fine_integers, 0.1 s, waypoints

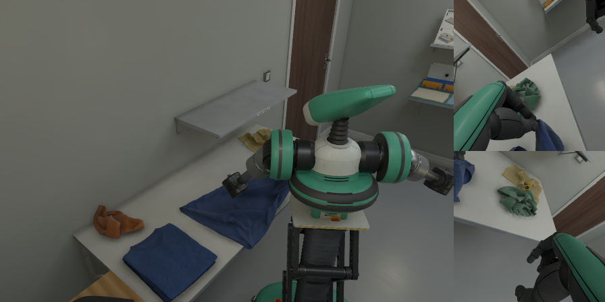R 461 -217 150, 7 3 -100, 87 49 8, 25, tips 15 19 124, 15 75 126, 6 44 74, -10 41 66, -21 39 60. L 450 61 165, 23 -10 -97, -89 38 -25, 0, tips 15 -41 126, 16 -54 126, 6 -45 63, -10 -43 56, -22 -42 51. Base. Camera -1039 305 1170, 84 8 -53, 8 -100 -2
46058,-21703,14989,15536,26735,959,2532,1505,1889,12402,1499,7484,12555,612,4357,7415,-974,4054,6569,-2134,3928,5951,45046,6137,16465,-16434,24945,-3244,0,1485,-4135,12577,1618,-5387,12625,634,-4488,6299,-1016,-4258,5580,-2183,-4151,5112,0,0,0

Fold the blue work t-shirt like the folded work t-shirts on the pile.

46127,-21678,15001,15536,26738,961,2549,1505,1823,12420,1465,7483,12553,576,4369,7340,-977,4055,6535,-2087,3940,5889,48686,5515,9522,-16428,24882,-3272,0,1777,-6707,11569,2108,-2943,11533,635,-4478,6300,-1028,-4282,5537,-2111,-4058,5221,-8,11,0
